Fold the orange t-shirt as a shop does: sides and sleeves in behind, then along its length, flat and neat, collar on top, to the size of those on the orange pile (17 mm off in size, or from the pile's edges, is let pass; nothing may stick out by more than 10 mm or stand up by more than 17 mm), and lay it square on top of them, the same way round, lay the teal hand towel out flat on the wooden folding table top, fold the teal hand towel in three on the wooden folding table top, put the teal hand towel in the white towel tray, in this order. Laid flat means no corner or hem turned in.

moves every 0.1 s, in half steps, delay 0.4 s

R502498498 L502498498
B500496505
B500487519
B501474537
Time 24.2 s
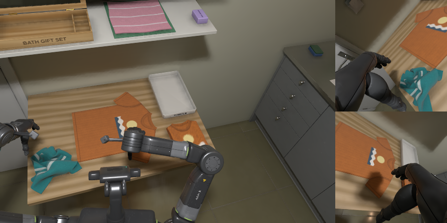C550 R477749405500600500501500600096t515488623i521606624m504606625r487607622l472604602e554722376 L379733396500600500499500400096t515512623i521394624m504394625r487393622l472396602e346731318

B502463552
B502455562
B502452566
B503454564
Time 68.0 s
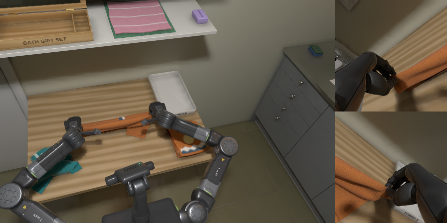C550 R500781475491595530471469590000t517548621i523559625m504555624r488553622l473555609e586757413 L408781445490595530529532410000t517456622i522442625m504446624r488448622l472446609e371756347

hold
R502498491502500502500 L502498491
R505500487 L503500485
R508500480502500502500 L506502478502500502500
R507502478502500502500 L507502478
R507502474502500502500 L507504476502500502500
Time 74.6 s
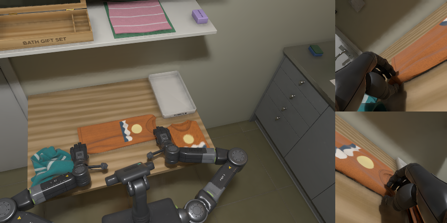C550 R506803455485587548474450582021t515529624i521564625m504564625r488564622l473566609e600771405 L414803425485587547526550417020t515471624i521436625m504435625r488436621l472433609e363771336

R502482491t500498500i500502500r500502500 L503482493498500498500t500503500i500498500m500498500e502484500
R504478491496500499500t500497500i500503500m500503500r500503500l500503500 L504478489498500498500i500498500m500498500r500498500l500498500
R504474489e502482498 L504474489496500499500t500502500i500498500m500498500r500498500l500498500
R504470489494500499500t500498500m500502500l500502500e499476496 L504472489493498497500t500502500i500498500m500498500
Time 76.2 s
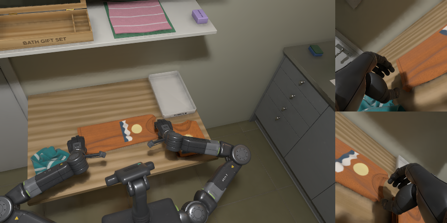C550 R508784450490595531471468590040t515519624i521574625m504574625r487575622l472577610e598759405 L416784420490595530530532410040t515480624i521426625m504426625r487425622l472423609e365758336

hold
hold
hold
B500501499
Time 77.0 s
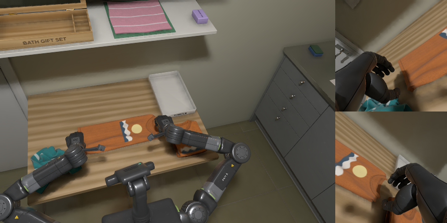C550 R508777449492597525470474592041t515519624i521575625m504575625r487575622l472578610e596755405 L417777419491597524530526408041t515481624i521425625m504425625r487424622l472423609e367753336

L493498497500500498500 B506545443
B508551435
L500498500 B509557427
B509558424
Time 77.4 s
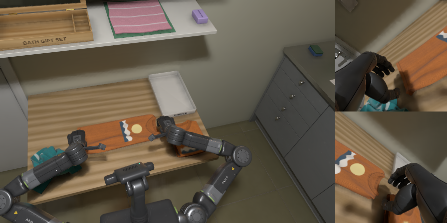C550 R511777447493597525475474593041t515519624i521575625m504575625r487575622l472578610e596755399 L418777423492597525525526407041t515481624i521425625m504425625r487424622l472423609e363753342

B510560421
B510559424
B509556429
B507550436
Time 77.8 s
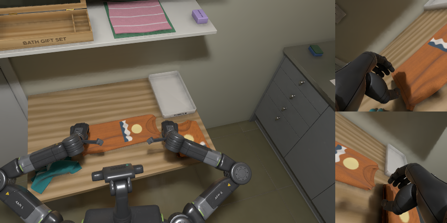C550 R516777440498597526492474596041t515519624i521575625m504575625r487575622l472578610e591755377 L420777433498597525508525404041t515481624i521425625m504425625r487424622l472423609e352753364

B506542446
B504534456
B503523470
B502512484
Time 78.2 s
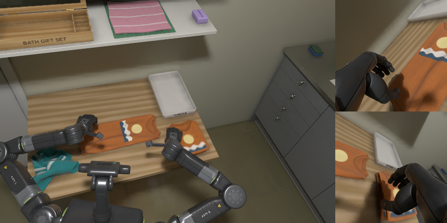C550 R521777432503597526512474596041t515519624i521575625m504575625r487575622l472578610e581755353 L426777444503597525488525404041t515481624i521425625m504425625r487424622l472423609e345753393

hold
hold
hold
hold
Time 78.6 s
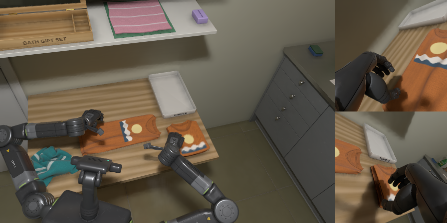C550 R524777425508597525527474593041t515519624i521575625m504575625r487575622l472578610e573755339 L431777452507597524473525407041t515481624i521425625m504425625r487424622l472423609e344753411

hold
hold
hold
hold
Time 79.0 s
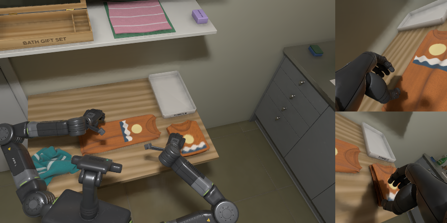C550 R525777425507597525528474593041t515519624i521575625m504575625r487575622l472578610e572755338 L432777452507597525473525407041t515481624i521425625m504425625r487424622l472423609e344753412

R482498500500504502500l500499500 L504498507498506500500
R462498502498508502500 L508498517498512500500
R444498504499512504500 L509498525496516501500
R437498503499514504500l500501500 L512500526496518501500t500501500l500499500
R433498504499514506500 L514498528494520501500
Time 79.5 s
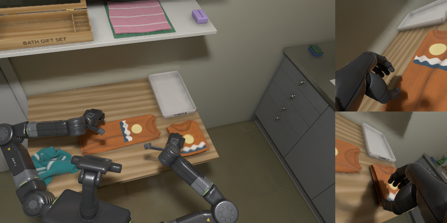C550 R524777425508597525528474593041t515519624i521575625m504575625r487575622l472578610e572755339 L432777452507597524473525407041t515481624i521425625m504425625r487424622l472423609e344753412

R431500505499516506500 L516500527494522501500
R429502505499516506500 L515500530494524499500
R428502505497518507500t500499500i500501500r500501500 L515502532494526499500i500499500m500499500
R426502506497518507500e438466563 L517502531494526501500
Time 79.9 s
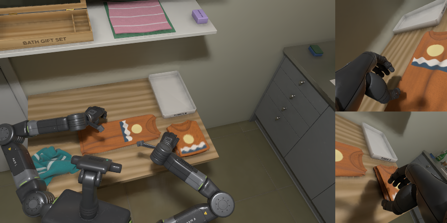C550 R515777425507597524535475591042t515519624i521575625m504575625r487575622l472577610e568751347 L434777457508597521464523410041t514481624i521425625m504425625r487424622l472423609e344755413

R424502506497520507500i500501500m500501500r500501500 L519502531494528501500t501501500i500499500m500499500r500499500l500499500
R424506506497520507500e427458553 L518504529494528501500
R426508508498522509500t500499500i500501500r500501500l500501500e424456545 L518506529492530502500i500499500m500499500
R430508507500522508500e420452536 L518508529492532502500
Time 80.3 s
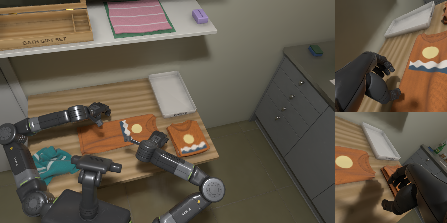C550 R502777427505597522545478586042t515519624i521575625m504575625r487576622l472578610e559746359 L437777462511598515450519415042t514482624i521425625m504425625r487424622l472422610e346757414

R434508508500522508500e423462533 L518508527492532502500t500501500r500499500
R436508508498522509500e422466529 L518508525492532500500
R441510509498522509500t500499500i500501500m500501500r500501500l500501500e424470525 L517510521492532502500i500499500l500499500
R445512510498522509500e430482525 L514512519492532502500
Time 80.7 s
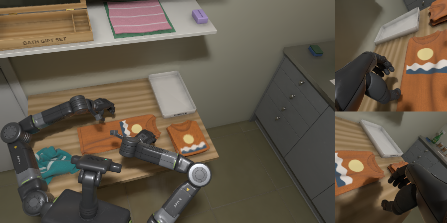C550 R489779428504598520556481581043t515518624i521576625m504576625r487576622l472578610e545738370 L440779468512599509436515424043t515482624i521424625m504424625r487423622l472421610e350758417

R450512513498522509500 L514512517492532502500t500501500m500499500
R457514511498524511500 L513512514492532502500
R462514512498524511500t500499500m500501500r500501500l500501500 L513514512492532502500r500499500l501499500
R468514513500522508500e453504518 L508514510492532502500
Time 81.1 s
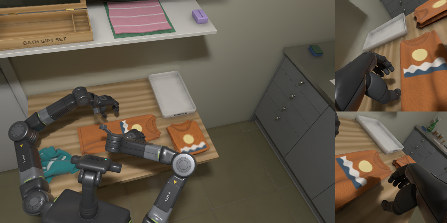C550 R474781430501598518570486570045t515517624i521577625m504577625r487577622l472579610e530731375 L444781473512599500420509441045t515483624i521423625m504423625r487423622l472421610e356761421

R474514514498522509500i500501500e453494510 L508516507492532502500t500501500i500499500m500499500
R483514514500522508500e462494506 L505514503492532502500
R487514515500520508500 L504514501492530502500
R493518514499514506500 L504518499495520503500
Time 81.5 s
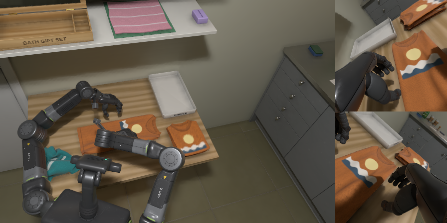C550 R465784433498599517581492558046t515516624i521577625m504577626r487578622l472580610e519731380 L446784477510599492409505459046t515484624i521423625m504422625r487422622l472420610e364763424

R495522515 L503520497
R497524513e498530519 L503524495
R496526511e503542524 L501526494
R496528509e506552527 L502528491
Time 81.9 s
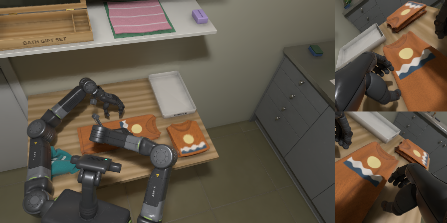C550 R461787436495598517589497546047t515516624i521578625m503578626r487579622l472580610e511730382 L447787478506599484402503479048t515484624i521422625m504422625r487422622l473419610e372765427

R498530511e504552526 L502528491e489512498
R498528509e498540521 L502528491
R499526506e496528511 L502526489
R498524502 L504524489
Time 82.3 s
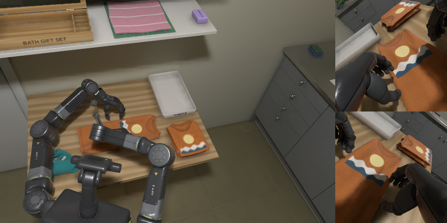C550 R459792439494598516590499543047t515516624i521578625m503578626r487579622l472580610e510735385 L447792477505598483401502483048t515485624i521422625m504421625r487422622l473419610e373767428

R501522504 L502520491
R500512502 L503510495
hold
hold
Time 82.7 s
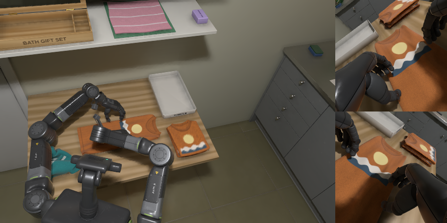C550 R459798441494598516590498544047t515516624i521578625m503578626r487579622l472580610e510743389 L447798476504598483401502483048t515485624i521422625m504421625r487422622l473419610e371770427

hold
hold
hold
hold
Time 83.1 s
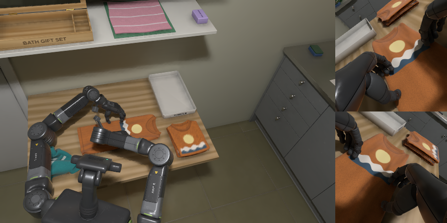C550 R459801442494598516590498544047t515516624i521578625m503578626r487579622l472580610e509744390 L448801475505598483401502483048t515485624i521422625m504421625r487422622l473419610e370772427

L503496495
R503496497
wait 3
R500498498
R500500498 L502500498
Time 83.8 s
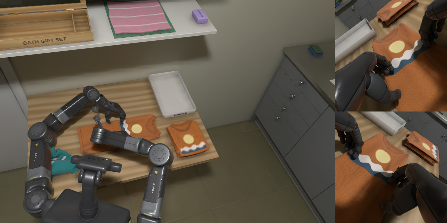C550 R459801442494598516590498544047t515516624i521578625m503578626r487579622l472580610e510744390 L448801475505598483401502483048t515485624i521422625m504421625r487422622l473419610e370772427

R500504498 L502504498
R502506498 L500506498
R502506498 L500504498
R502504498 L500504498
R502504498 L502504498
R502506498 L502504498
